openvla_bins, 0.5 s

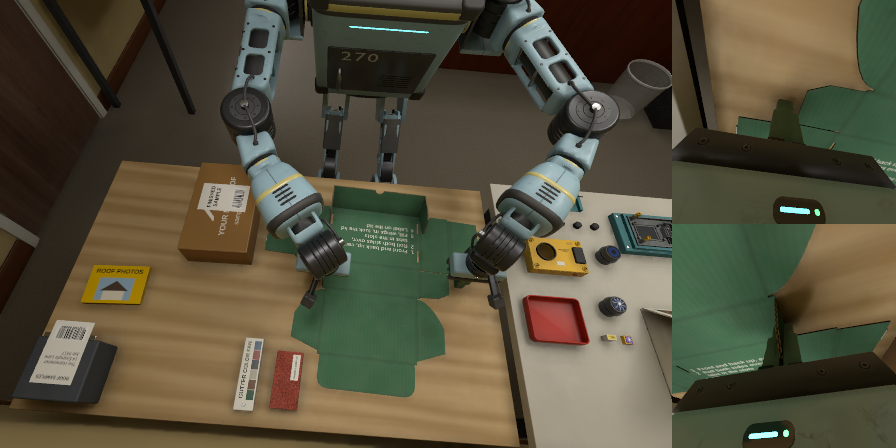R -28 104 830, -2 23 97, -99 -11 1, 2. L 300 143 843, -5 48 88, -99 -10 0, 0. Base. Camera 805, 5 -47 -88

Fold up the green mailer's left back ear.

128 128 128 128 128 128 3 115 128 124 128 129 130 3 128 128 128
